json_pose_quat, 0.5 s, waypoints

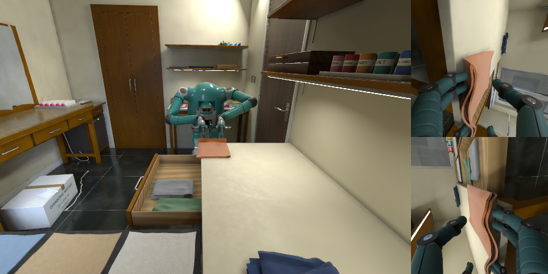R 637 -38 847, 93 7 -37, -37 -1 -93, 45, tips 0 -31 146, 12 30 146, -12 30 146. L 636 101 846, 93 -6 -37, 37 -1 93, 45, tips 0 32 145, 12 -30 146, -12 -31 146. Base. Camera 1946 -60 1347, -93 3 -36, 3 100 1
{"right": {"position": [0.637, -0.038, 0.847], "rotation": [0.417, -0.601, 0.567, -0.378], "gripper": 0.045, "thumb": [0.000, -0.031, 0.146], "index": [0.012, 0.030, 0.146], "middle": [-0.012, 0.030, 0.146]}, "left": {"position": [0.636, 0.101, 0.846], "rotation": [0.413, 0.599, 0.570, 0.383], "gripper": 0.045, "thumb": [0.000, 0.032, 0.145], "index": [0.012, -0.030, 0.146], "middle": [-0.012, -0.031, 0.146]}, "base": [0.000, 0.000, 0.000]}

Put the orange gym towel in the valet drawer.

{"right": {"position": [0.652, -0.039, 0.849], "rotation": [0.385, -0.621, 0.589, -0.344], "thumb": [0.000, -0.032, 0.146], "index": [0.012, 0.030, 0.147], "middle": [-0.012, 0.031, 0.146]}, "left": {"position": [0.652, 0.104, 0.848], "rotation": [0.381, 0.619, 0.591, 0.349], "thumb": [0.000, 0.031, 0.145], "index": [0.012, -0.029, 0.146]}}
